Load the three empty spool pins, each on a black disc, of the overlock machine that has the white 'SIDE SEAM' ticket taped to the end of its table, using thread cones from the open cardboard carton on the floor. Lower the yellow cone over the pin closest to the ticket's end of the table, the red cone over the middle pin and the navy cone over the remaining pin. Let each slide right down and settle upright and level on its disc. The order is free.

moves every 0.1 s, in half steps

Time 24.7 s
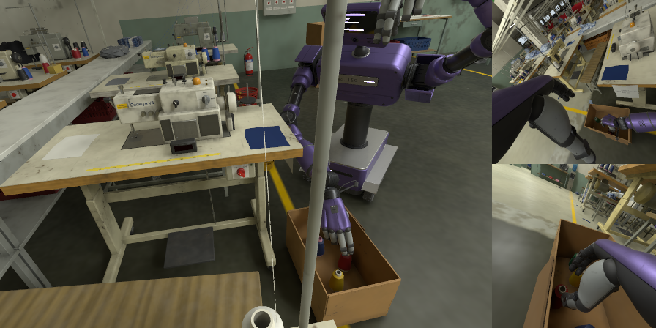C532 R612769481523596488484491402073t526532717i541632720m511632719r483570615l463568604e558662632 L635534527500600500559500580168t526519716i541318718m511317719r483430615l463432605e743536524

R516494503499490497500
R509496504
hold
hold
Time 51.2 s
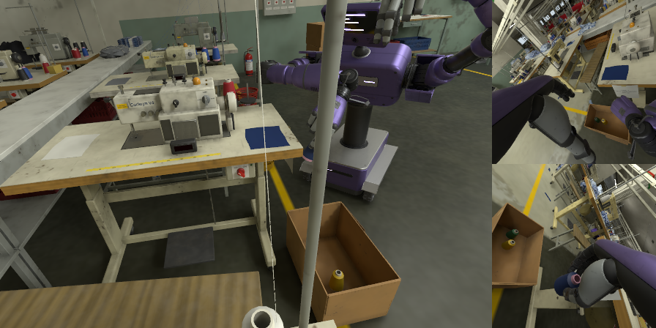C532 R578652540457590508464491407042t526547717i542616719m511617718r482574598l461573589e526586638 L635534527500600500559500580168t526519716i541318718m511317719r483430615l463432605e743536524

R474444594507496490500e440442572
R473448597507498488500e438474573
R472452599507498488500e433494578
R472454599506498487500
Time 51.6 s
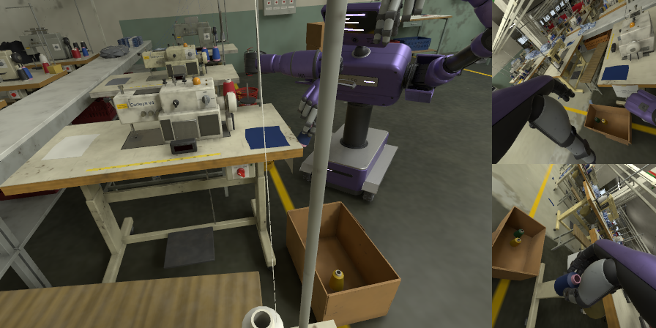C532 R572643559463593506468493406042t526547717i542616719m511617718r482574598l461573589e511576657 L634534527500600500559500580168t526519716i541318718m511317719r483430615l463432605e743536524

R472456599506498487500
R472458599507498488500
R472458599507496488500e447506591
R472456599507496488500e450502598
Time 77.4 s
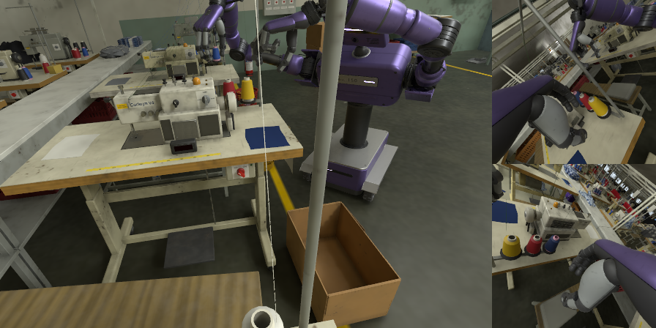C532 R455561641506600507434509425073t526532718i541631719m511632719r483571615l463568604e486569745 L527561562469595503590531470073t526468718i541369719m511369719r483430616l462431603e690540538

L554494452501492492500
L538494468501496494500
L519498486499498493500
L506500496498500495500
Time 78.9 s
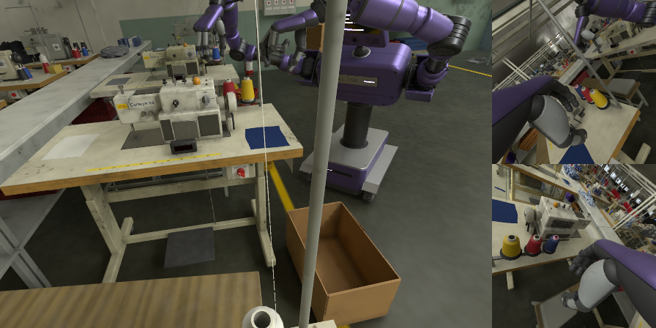C532 R455561641506600507434509425073t526532718i541631719m511632719r483571615l463568604e486569745 L533561555472596503592528473073t526468718i541369719m511369719r483430616l463432604e697539534

done
